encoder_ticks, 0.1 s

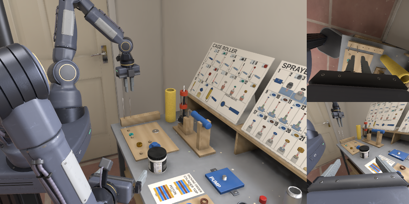R joints 44 43 -4 116 53 69 12, 348 -215 954, 25 93 -26, 97 -26 0, 110. L joints 37 8 13 123 -29 45 -66, 318 360 1001, 0 0 -100, 88 48 0, 18. Torso joints 590. Base. Camera 441 -776 1424, 0 92 -40, 100 -1 -3
2551,2540,2004,3368,2647,2838,2182,110,2470,2139,2195,3443,1718,2556,1299,18,590,0,0,2048

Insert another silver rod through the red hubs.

2551,2540,2004,3368,2647,2838,2182,110,2470,2147,2192,3445,1711,2549,1302,18,590,0,0,2048
